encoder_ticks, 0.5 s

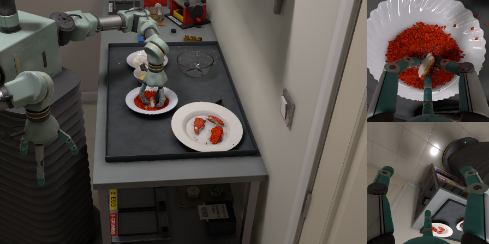R joints 114 61 -94 112 -117 127 68, 417 -320 229, 0 0 -100, -50 86 0, 142, tips 0 -82 147, 71 41 147, -71 41 147. L joints 62 70 -66 123 -135 113 108, 374 349 25, -3 -2 -100, -7 100 -2, 40, tips 0 28 147, 24 -15 147, -24 -14 147. Torso joints 374. Base. Camera 1189 -1067 1108, -35 73 -59, 89 46 3
3351,2738,983,3326,716,3493,2819,142,0,-82,147,71,41,147,-71,41,147,2748,2845,1292,3448,513,3330,3278,40,0,28,147,24,-15,147,-24,-14,147,374,0,0,2048

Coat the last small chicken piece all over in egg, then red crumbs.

3351,2738,983,3326,716,3493,2819,142,0,-83,147,71,41,147,-71,41,147,2745,2849,1289,3467,491,3326,3295,20,0,18,147,15,-8,147,-15,-9,147,374,0,0,2048
